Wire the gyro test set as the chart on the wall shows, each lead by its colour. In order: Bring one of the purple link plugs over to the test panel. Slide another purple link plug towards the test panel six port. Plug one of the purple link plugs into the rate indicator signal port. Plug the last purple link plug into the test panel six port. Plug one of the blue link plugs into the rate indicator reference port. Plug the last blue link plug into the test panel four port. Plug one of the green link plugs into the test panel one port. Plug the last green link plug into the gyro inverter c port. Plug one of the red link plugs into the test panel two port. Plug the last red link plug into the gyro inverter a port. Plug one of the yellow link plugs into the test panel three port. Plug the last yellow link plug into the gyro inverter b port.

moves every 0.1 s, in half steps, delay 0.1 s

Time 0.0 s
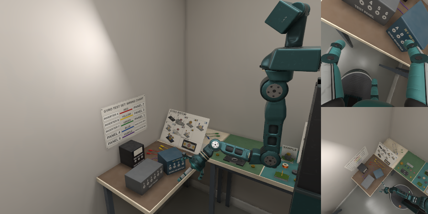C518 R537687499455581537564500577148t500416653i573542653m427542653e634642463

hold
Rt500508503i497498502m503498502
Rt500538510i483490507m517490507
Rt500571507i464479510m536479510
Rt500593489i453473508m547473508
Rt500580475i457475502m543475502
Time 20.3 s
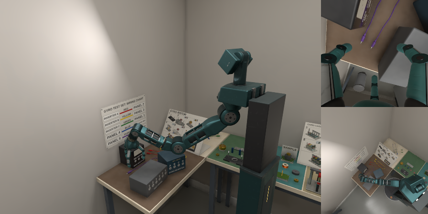C518 R452684534500600500572500431111t500433653i554531653m446531653e525651516

R500506500t500506500i490494500m510494500
R500508500t500508500i490494500m510494500
R500508500t500509500i490494500m510494500
R500508500t500509500i490494500m510494500
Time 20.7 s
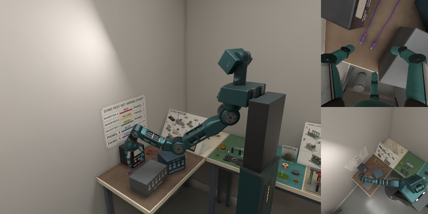C518 R452686534500600500572500431087t500442653i542524653m458524653e526652516

R500508500t500508500i490494500m510494500
R500510500t500508500i490494500m510494500
R500510500t500510500i489494500m511494500
R500508500t500512500i489494500m511494500
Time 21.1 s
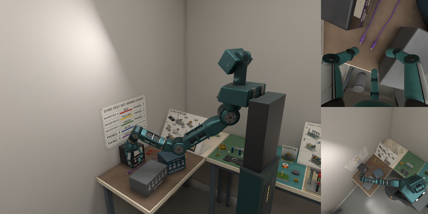C518 R452688534500600500572500431061t500454653i530517653m470517653e526652516

R502508501t500512500i490494500m510494500
R502510501t500513500i495497500m505497500
R500510500t500513500i496498500m504498500
R500510500t500505499i496498499m504498499
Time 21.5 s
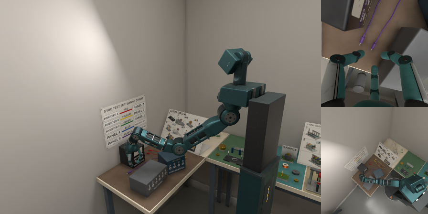C518 R452690535500600500572500431041t500468653i523513653m477513653e527653516

R500510500t500512495i483490492m517490492
R500512500t500504500i500500499m501500500
R500512500t500509498i492495496m509495496
R500510500t500496503i508505504m492505504
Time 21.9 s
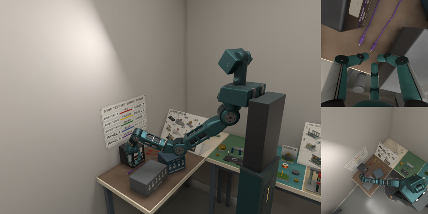C518 R452692534500600500572500431024t500476651i516509650m484509650e527654515

R500510500t500498501
R500510500
R500510500
R500508500
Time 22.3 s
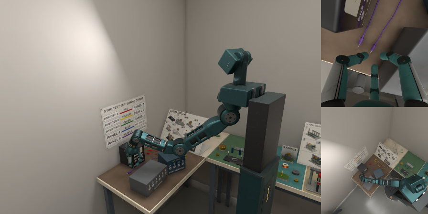C518 R452694534500600500572500431033t500474652i521512653m479512653e528654515

R500510500
R500510500
R500508500
R500508500
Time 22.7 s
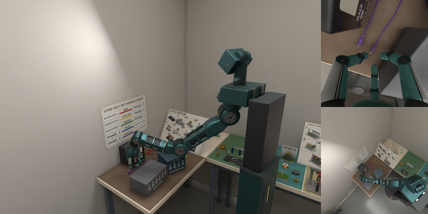C518 R452697534500600500572500431033t500474652i521512653m479512653e528655515

R500510500
R502510501
R502508501
R500508500
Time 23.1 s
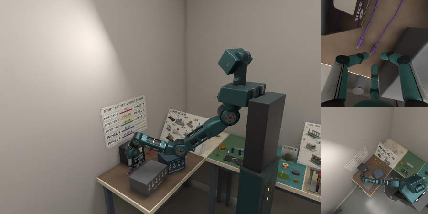C518 R452698535500600500572500431033t500474652i521512653m479512653e528655515

R500508500
R500506500
R500506500
hold
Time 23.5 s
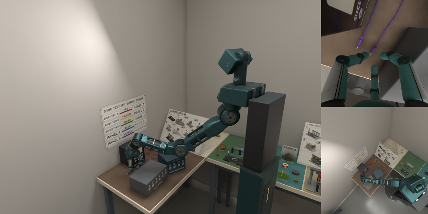C518 R452700535500600500572500431033t500474652i521512653m479512653e529656515

R501504498
R500504500
hold
hold
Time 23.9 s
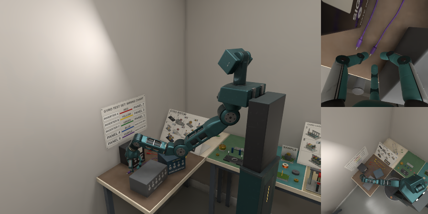C518 R452701534500600500572500431033t500474652i521512653m479512653e529656515

hold
R502520501
R503540499
R503550499500498500500
R500544500
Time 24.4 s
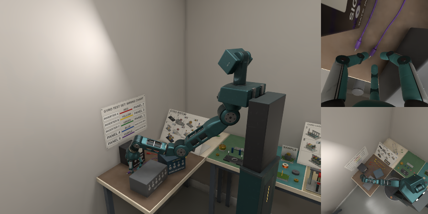C518 R452707534500600500572500431033t500474652i521512653m479512653e530657515

R500530500
hold
hold
hold
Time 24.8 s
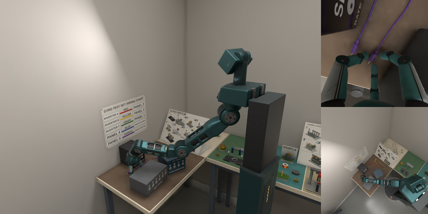C518 R452711534500600500573500431033t500474652i521512653m479512653e530658515

R500502500
R500506500
R499510502
R500512500
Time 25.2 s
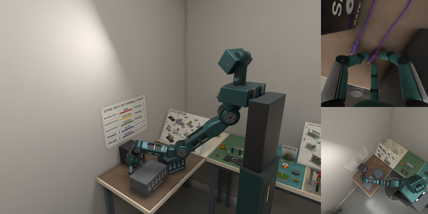C518 R452712534500600500573500431033t500474652i521512653m479512653e530658515

R500512500
R502512501
R502512501
R502516501
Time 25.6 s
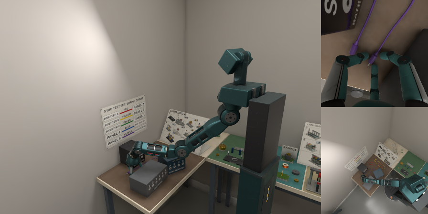C518 R452714534499600500573500431033t500474652i521512652m479512652e530658515

R500500500
Ri501500500m499501500
hold
hold
